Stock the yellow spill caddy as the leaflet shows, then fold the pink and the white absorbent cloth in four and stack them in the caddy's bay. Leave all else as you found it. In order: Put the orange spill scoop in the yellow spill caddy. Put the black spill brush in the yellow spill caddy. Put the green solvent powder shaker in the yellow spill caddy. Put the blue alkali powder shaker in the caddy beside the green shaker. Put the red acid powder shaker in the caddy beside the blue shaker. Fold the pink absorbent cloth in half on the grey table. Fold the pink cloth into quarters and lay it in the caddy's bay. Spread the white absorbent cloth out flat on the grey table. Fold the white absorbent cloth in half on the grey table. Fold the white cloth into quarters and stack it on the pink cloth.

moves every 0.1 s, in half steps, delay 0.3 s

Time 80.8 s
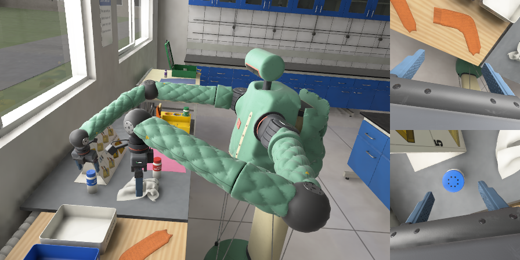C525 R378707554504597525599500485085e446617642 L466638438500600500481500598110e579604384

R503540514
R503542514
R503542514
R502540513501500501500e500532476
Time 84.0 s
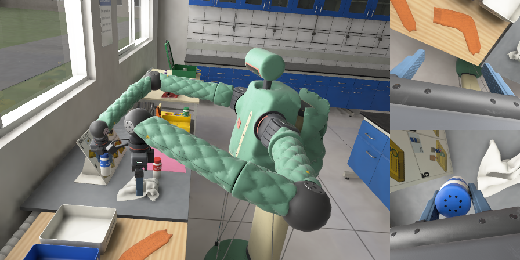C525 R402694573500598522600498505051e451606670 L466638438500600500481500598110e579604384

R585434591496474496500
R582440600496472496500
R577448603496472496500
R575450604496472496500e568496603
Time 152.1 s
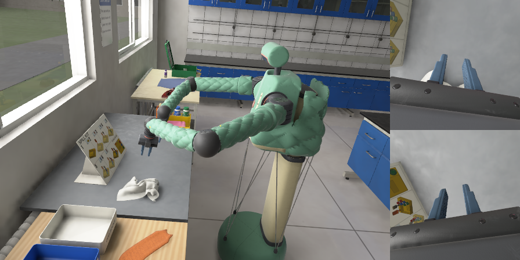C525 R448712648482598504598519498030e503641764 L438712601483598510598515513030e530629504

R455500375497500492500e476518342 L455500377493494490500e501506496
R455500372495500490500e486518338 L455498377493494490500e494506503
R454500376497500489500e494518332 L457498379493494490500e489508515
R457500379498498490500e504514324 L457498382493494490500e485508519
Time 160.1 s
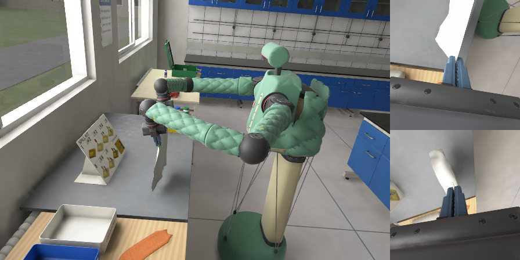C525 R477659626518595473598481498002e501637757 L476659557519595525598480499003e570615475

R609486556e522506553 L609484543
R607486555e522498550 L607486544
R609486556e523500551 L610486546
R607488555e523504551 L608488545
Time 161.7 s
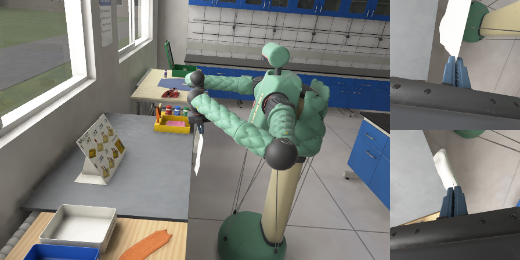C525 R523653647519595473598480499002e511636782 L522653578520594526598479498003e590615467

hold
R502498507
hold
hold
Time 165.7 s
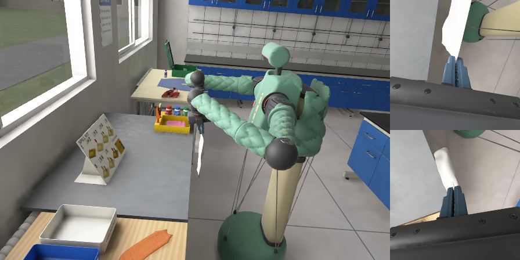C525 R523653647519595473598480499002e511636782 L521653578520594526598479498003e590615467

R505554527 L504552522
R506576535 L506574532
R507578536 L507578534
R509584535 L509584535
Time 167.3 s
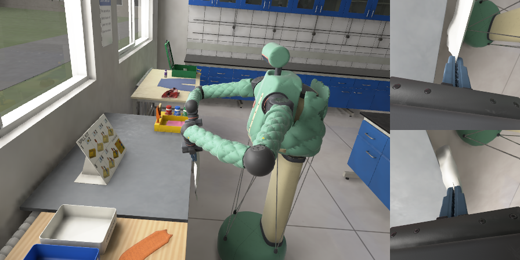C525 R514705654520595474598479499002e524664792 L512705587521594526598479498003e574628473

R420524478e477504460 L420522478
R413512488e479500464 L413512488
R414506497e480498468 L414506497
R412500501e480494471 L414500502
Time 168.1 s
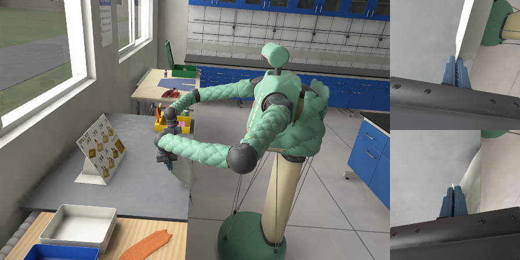C525 R480713646520595474598479499002e516665778 L478714580521594526598479498003e557630482

R410498504e477492457 L411498505
R412498504 L411498505
R413498507 L412498504
R421500503 L421498503e437510556
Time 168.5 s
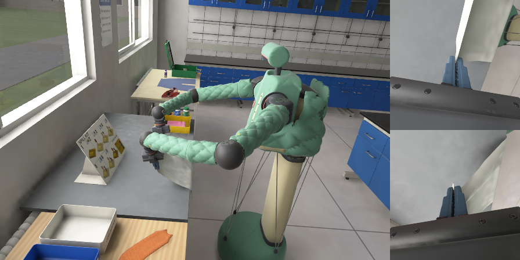C525 R461714647520594474598479499002e512662772 L459714580521594526598479498003e545631490

R432498503 L432498503e443506553
R459496503 L459496503e462510538
L486494503e480512522
Le488506513
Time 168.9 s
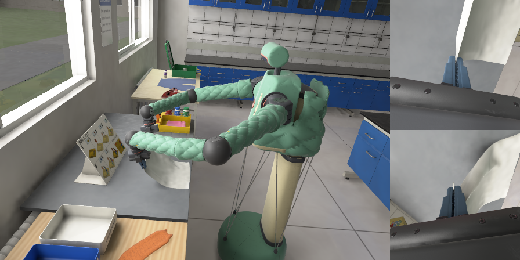C525 R442714647520594474598479499002e508661764 L441715580521594526598479498003e535632499

hold
hold
hold
hold
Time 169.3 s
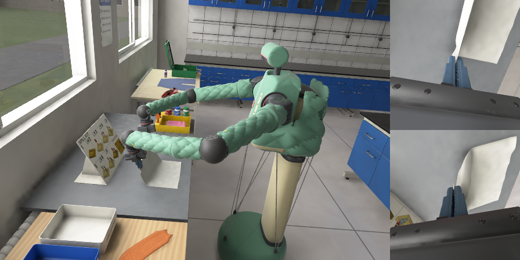C525 R441714647519595474598480498002e508660763 L440714580520595525598480498003e534632500

R501500501
R501500501
R501498501
hold
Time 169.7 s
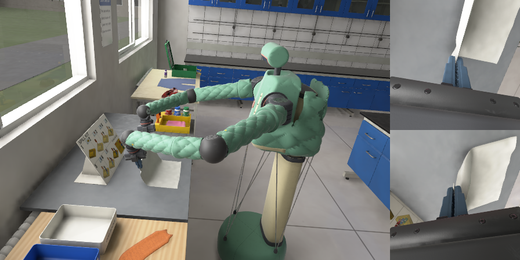C525 R441714647519595474598480498002e508661763 L440714580520595525598479498003e534632500

hold
hold
R476508502503500503500 L475508501494500503500
R448520504507498507500 L448520501490500507500
R428536505515498511500 L428536505486502512500
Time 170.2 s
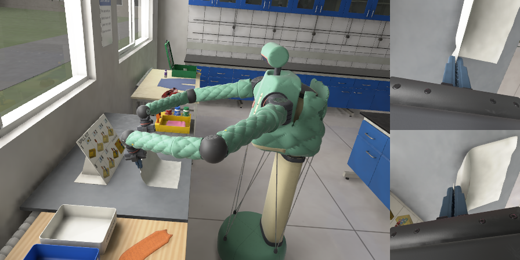C525 R441714647519595474598480498002e508661763 L440714580520595525598480498003e534632500

R424546503519498515500e473486420 L424546503482502516500e442518569
R435550503521498516500 L435550506479502516500e446516567
R451546504518498516500 L452546502481500518500e457518556
R469542504515500514500 L468542503484500515500e468524547
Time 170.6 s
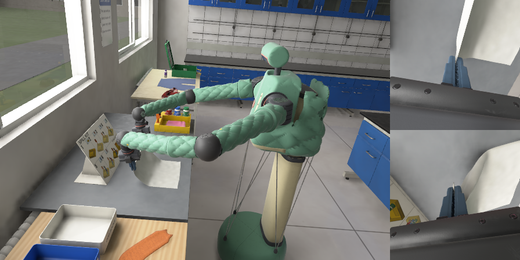C525 R426723647513598484599487498002e504659753 L425723580513598515599487499003e526634509

R479538502513500512500 L479540502488502510500e471524544
R485540502510500509500 L486540503489502509500
R489544500509498508500 L489542500492500509500
R493544502509498505500 L493542502493500507500
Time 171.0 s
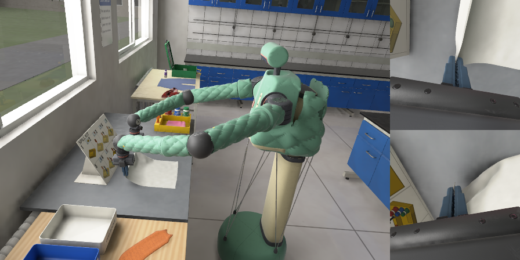C525 R419731647505600493600495498002e502658745 L418731581505600506600495499003e520636516

R496536502506500505500 L496538502493500505500
R499520501 L499520501
R503506503501500501500
hold
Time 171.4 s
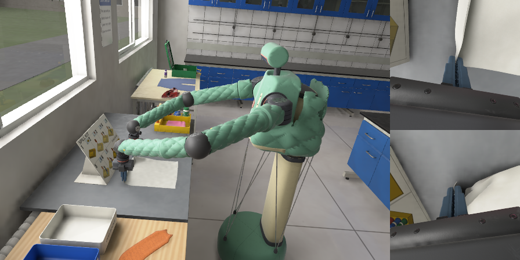C525 R417740647501600499600499498002e502661740 L416741581501600501600499499003e518640519

hold
hold
hold
hold
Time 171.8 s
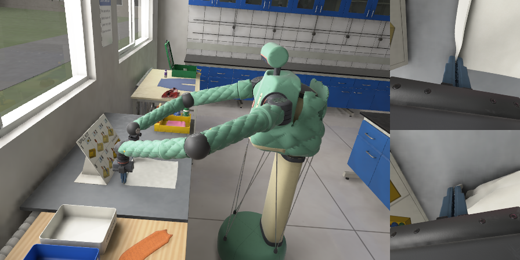C525 R417742647501600500600499498002e502662740 L416742581500600500600500499003e518640519

R503496503
R503494503
hold
hold
hold
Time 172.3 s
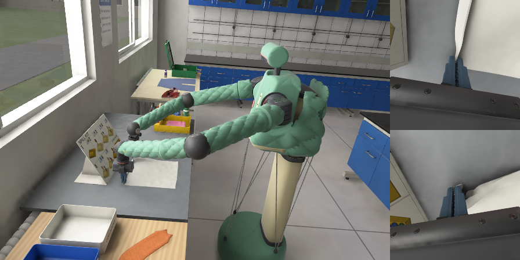C525 R417741647501600500600499498002e502662740 L416742581501600500600499499003e518640519

R501492501499500501528 L501490501501500501528
R499486501 L500486503
R499482501 L499482501
R500476500 L499478501
R499452501 L497456500e488492516
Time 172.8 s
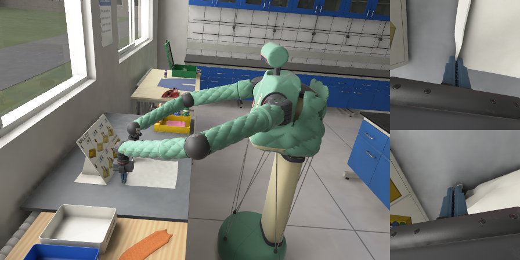C525 R417740648500600499600500498023e502661741 L416740581500600501600500499024e519640519

R501426496500504500500 L496436502499504501500e488478513
R527412471500522500500 L497432500499526501500
R561422442500542500500e489482476 L503450500499548499500
R583436419500554500500e492490468 L503462500499562499500
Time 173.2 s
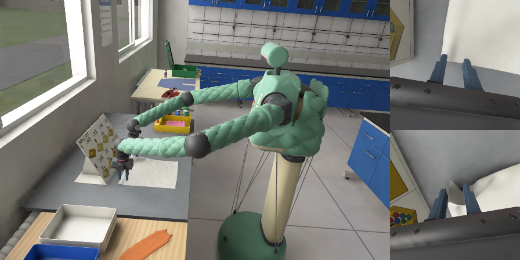C525 R416731647500600499600500497030e501657742 L414733581500600500600500498031e519635518

R592458411500556500500e494502459 L503474500500566500500
R599478407500558497500 L504482498500570500500
R601486408500558497500 L504484498500570500500
R602492409500558500500 L506484500500568500500e491506513
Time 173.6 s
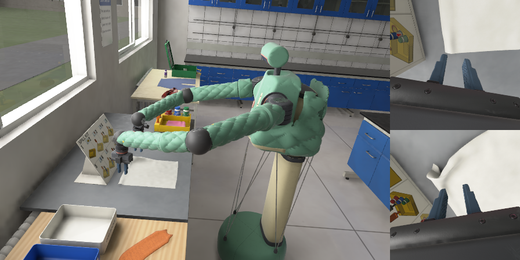C525 R431719632499600500593500464030e500653740 L415725580500600500591500459031e519632516

R601494408500558500500 L506484500500568500500e491500513
R601496411499556499500 L507482498500568500500e492502512
R605500406499558499500 L507484498500570500500e492506512
R604502405500558500500 L504486498500570500500e491510513
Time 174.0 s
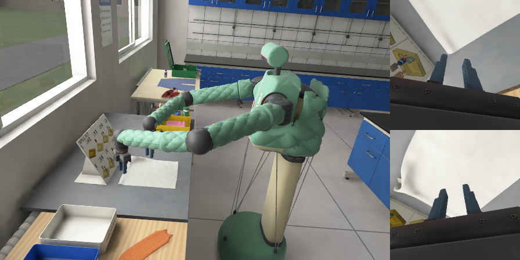C525 R454717611500600500567500426030e500658731 L415722580500600500556500417031e520631515

R602504406500558500500 L504488498500566500500e489506515
R601504411500558500500 L504488498500552500500e491508513
R597502415500558500500 L504488501499538501500
R583504427500552500500 L503494503499522501500
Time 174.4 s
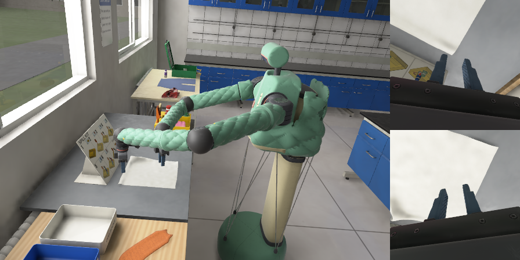C525 R473719593500600500536500407030e501665717 L416720579500600500515500401031e521630514

R557498449500538500500 L503496503
R533496473497522500500
Re502500486
R503496503
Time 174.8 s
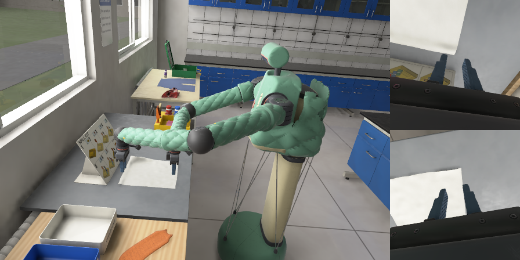C525 R489719578500600501501501400030e505672703 L416719579500600500497500400031e521629514

hold
hold
hold
hold
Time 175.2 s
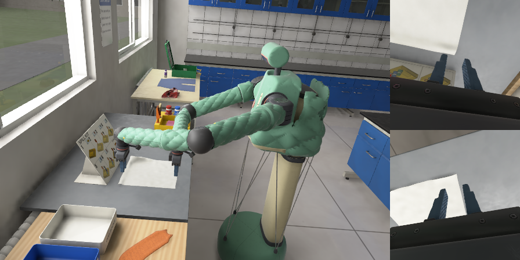C525 R491719577500600499497499400030e505672703 L416720579500600500498500400031e521629514

R503496500 L504494501
hold
hold
hold
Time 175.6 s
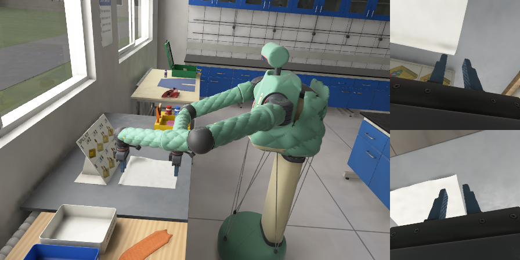C525 R491719577500600499497499400030e505672702 L416720578500600500498500400031e521629514

R496520504501500499520 L497520503500500500520
R490546505 L490546505
R487568505 L486568506
R486572506 L486570506500500500500e472546545
R489564506 L490562505
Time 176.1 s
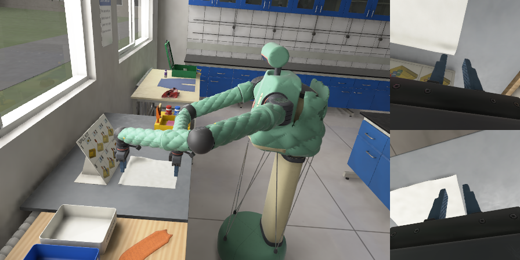C525 R490724577500600500497500400040e506674702 L416724579500600500498500400032e520632515

R492548506 L493544505
R497536503 L497532503
R500526503 L499526504
R501524501 L500524503
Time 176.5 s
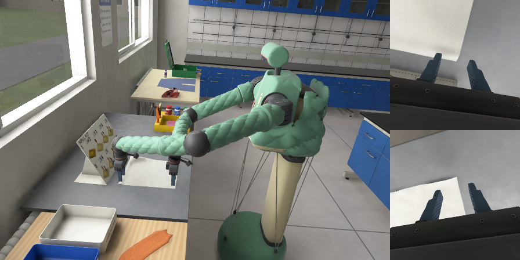C525 R487736577501600500497500400050e508680702 L413737579501600500498500400051e517638520

R501522501e504506487 L501522501
R501514501e502502489 L501514501
hold
hold
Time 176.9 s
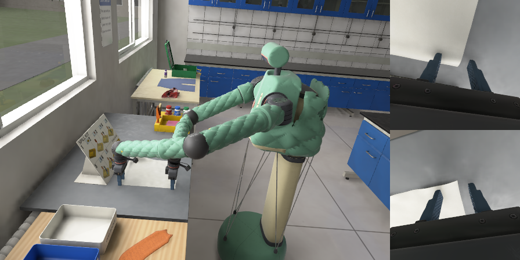C525 R487743578500600500497500400050e509682702 L412743580500600500498500400051e516642522

hold
R501502501500498500460 L503500500500500500460
R501502501500498500460 L503500500500500500460
R503502503500500500460 L503500500499500499460
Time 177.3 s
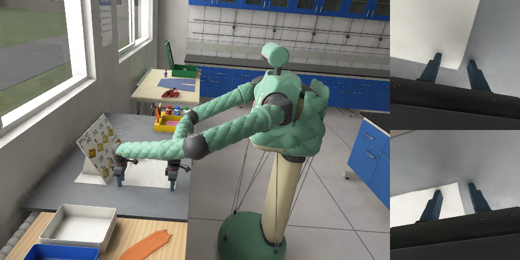C525 R487744578500600500497500400050e509681702 L412744580500600500498500400050e516642522

R503502503500500500490 L504500501499500499490
R503502503500500500495 L504500501499500499495
L504500501500500500490
L504500501499500501490
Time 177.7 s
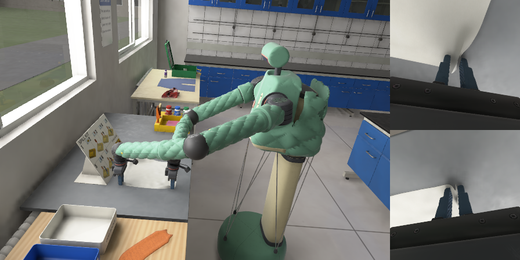C525 R486744578500600501498501400003e509681701 L412744580500600501498501400020e516642522

L504500501497500500492
L501500501499500499495
L501500501500500500495
L504500501500500500495
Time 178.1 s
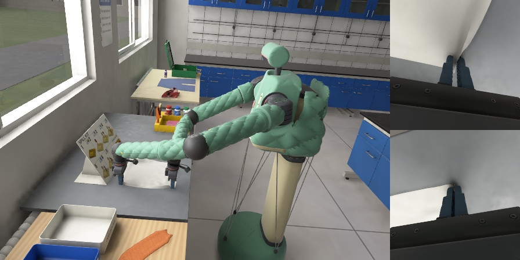C525 R486744578500600501498501400003e509681701 L412744580500600501498501400009e517642522

hold
hold
hold
hold
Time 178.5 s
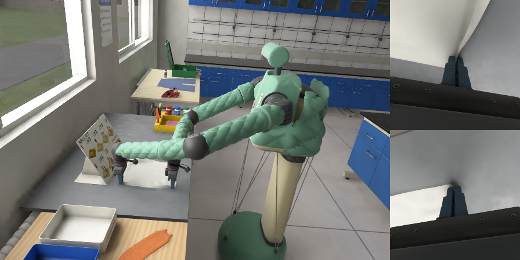C525 R486744578500600501498501400003e509681701 L412744580500600501498501400003e517642522

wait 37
R501472501 L504472501e492494512
R501438501 L504438501e494478503
R502404504 L506402500e497464494
R505388510 L510386498e501460490
R509382514499494499500 L511380497500494500500e501458490
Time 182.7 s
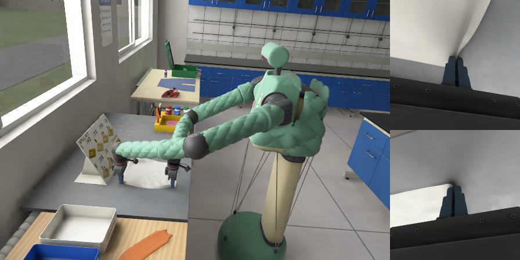C525 R486739578500600501498501400003e508679702 L412739580500600500498500400003e517639521

R511382518497488497500 L513382495501488499500e504460490
R512384522497486497500 L517384494503486497500e502464491
R514382526499486499500e490470505 L517382491501486496500e507462490
R520390535499484499500e484458523 L525390488501482496500e511466485
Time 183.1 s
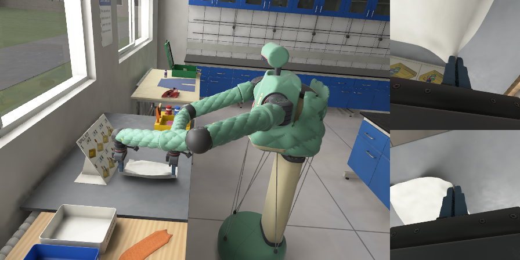C525 R488712580501600499503499400003e503670705 L414713579500600501503501400003e520628515

R525392544496478499500e479444538 L536390484504478496500e517466478
R525396556494470497500e474414558 L549396480504470493500e526468472
R531404564493464496500e482426564 L557400479504462493500e530472470
R531410567493462496500e490450564 L563408479504460493500e533476467
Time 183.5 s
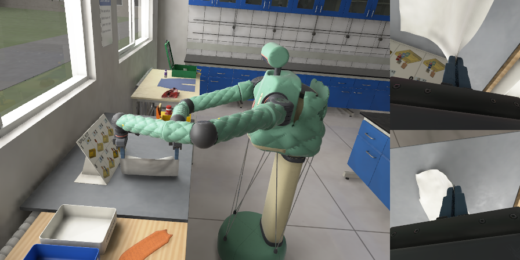C525 R490693586501600497514497401003e499659712 L419693576502600503514503401003e525618508

R534416569491460495500e497474562 L568410476505460491500e535478465
R534420572490458496500 L581418477505456488500e546482458
R534430575491456498500e500462576 L591428483505454488500e551484457
R536440579490454499500e504450585 L603442489504454487500
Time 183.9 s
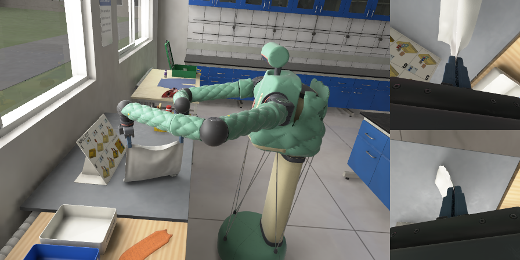C525 R497674600505600493539491408003e497647727 L431674571506600507541504409003e535611499

R536446582487454499500e509462587 L611450491502452486500
R534458578487454499500 L616458495502454486500
R533464574487454499500 L617462496502454486500
R531470567489456500500 L616466498502456486500e565502459
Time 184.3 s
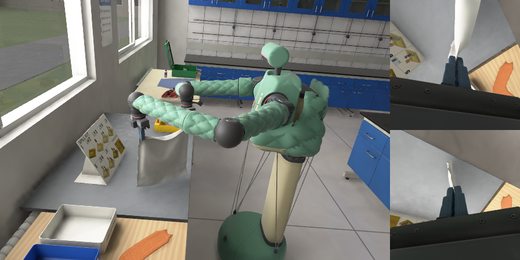C525 R504661617509599486568484429003e497638744 L454661568511599513571501430003e549607488

R532476562489458500500 L616474504502456486500e565502462
R534480561489460500500 L618480511502458486500e559508468
R535484559489464500500 L621486516499462486500e555510472
R535488557489466503500 L621492522499464486500e553512475
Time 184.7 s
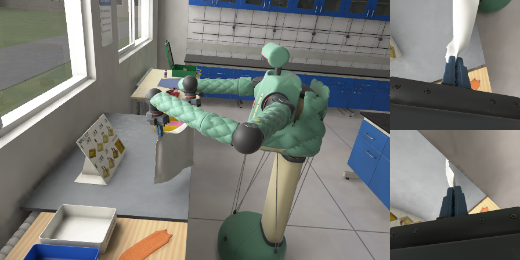C525 R510655630513597481587479454003e501639759 L477655568514597518589496455003e565607478

R535492554489466503500 L619494525499466486500e556508475
R533494550489466503500 L619496525499466486500
R533494547489468503500 L617496523499466486500
R529494540490472502500 L603494521501470487500
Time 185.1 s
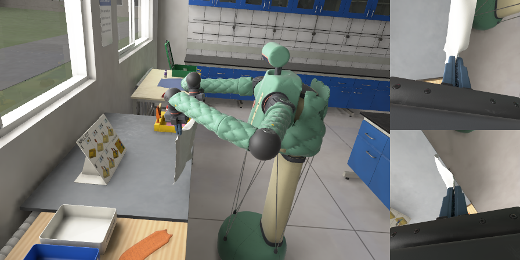C525 R516653640516596477595479476003e506643771 L498653571517596521596488476003e579609471

R524496533493478502500 L583496519501476490500
R515498519496486502500 L549496512
L519498506501496496500
hold
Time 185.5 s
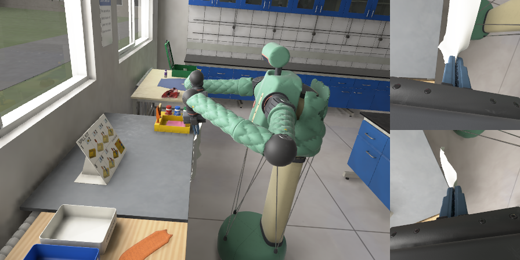C525 R522653648519595474598479496003e511647779 L519653575519595525598481497003e591612467

hold
hold
hold
R506496505 L506496505
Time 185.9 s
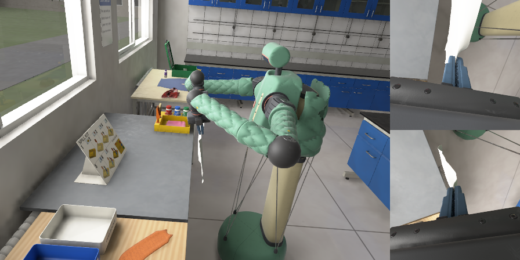C525 R522653649519595474598480499003e511647780 L521653576521594526598479498003e592613467

L506496505
hold
hold
hold
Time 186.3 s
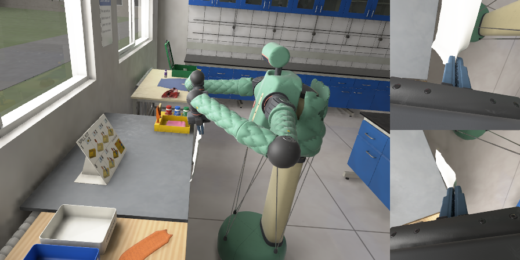C525 R523653649519595474598480499003e512647780 L521653576521594526598479498003e592613467

hold
R503496503
hold
hold
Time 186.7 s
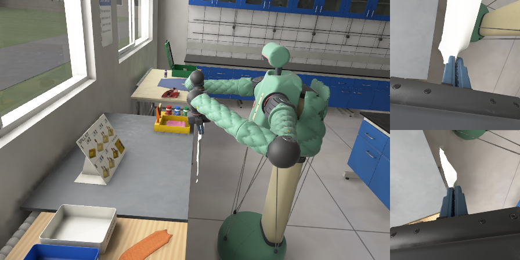C525 R522653649519595474598480499003e511647780 L521653576521594526598479498003e592613467

hold
hold
R503498506 L503496500
L503496497
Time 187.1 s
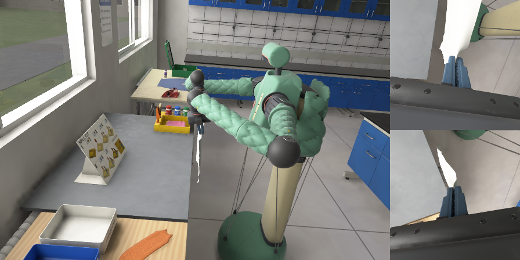C525 R522653649519595474598480499003e511647780 L521653576521594526598479498003e592613467

R503498508 L503496497
R503496511 L503498497
R503496511 L503498494
R503498503 L503496503
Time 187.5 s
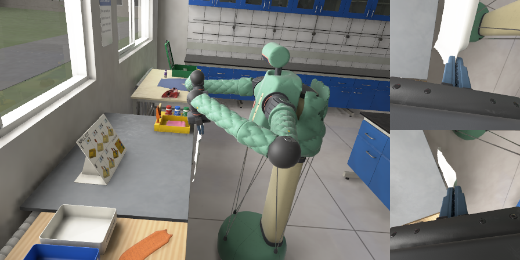C525 R522653650519595474598480499003e512647781 L521653575521594526598479498003e593613467

hold
hold
hold
hold
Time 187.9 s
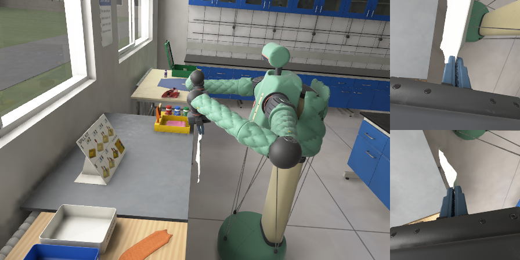C525 R523653651519595474598480499003e512647781 L521653575521594526598479498003e593613467

hold
hold
hold
hold
